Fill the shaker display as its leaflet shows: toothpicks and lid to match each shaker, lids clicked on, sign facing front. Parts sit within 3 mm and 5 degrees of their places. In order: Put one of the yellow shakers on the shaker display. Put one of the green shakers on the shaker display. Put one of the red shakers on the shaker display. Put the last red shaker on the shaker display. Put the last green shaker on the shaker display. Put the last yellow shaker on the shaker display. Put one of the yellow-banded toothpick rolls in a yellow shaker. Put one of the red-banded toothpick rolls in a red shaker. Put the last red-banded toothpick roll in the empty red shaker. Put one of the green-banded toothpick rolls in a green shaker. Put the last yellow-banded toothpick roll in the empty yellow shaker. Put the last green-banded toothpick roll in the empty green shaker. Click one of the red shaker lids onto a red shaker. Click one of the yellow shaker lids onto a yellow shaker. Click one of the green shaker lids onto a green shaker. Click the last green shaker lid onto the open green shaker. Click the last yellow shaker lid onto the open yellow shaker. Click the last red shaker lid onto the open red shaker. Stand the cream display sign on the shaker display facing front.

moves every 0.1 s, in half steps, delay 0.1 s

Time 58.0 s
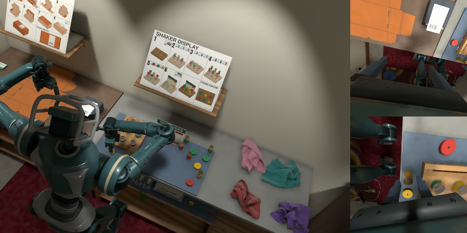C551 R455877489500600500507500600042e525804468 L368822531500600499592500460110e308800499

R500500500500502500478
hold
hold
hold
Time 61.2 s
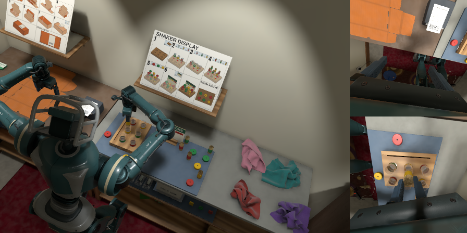C551 R474852524500600500508500600025e524795467 L368822531500600499592500460110e308800499

R496542499
R497538500
R500540500
R500544500
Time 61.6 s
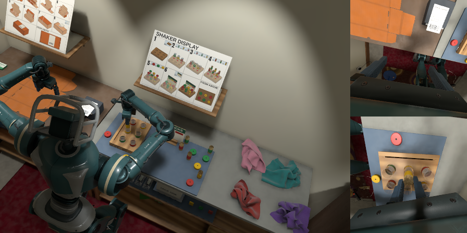C551 R474860524500600500508500600025e524798468 L368822531500600499592500460110e308800499

R502538501
R500526500
R500516500
R500510500
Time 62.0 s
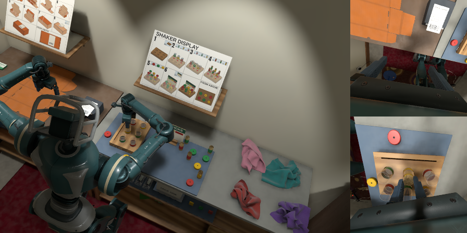C551 R474868524500600500508500600025e524802469 L368822531500600499592500460110e308800499

hold
hold
hold
R500500500500500500514
R500500500500500500511
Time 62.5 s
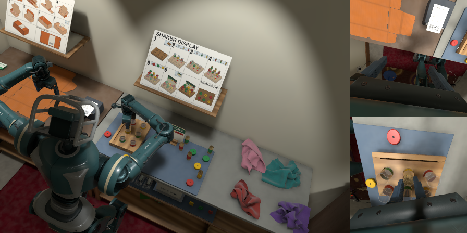C551 R474869524500600500508500600025e524803469 L368822531500600499592500460110e308800499

hold
hold
hold
hold
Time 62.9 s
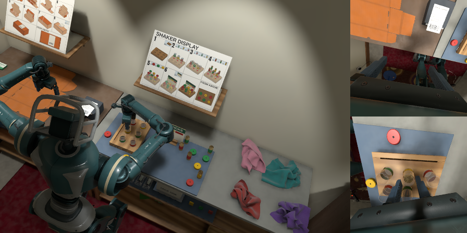C551 R474869524500600500508500600036e524803469 L368822531500600499592500460110e308800499

R504486498
R509476495500502500500
R527478488500506500500
R548486482500510500500
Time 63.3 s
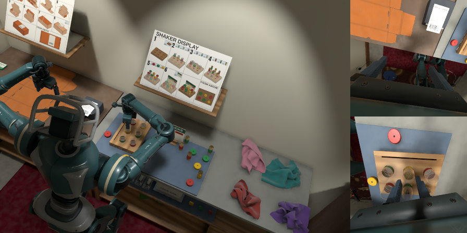C551 R475866523500600500509500600036e525802468 L368822531500600499592500460110e308800499

R571494475500516500500
R587498467500518500500
R595502464500520500500
R600504462500522500506e552496429
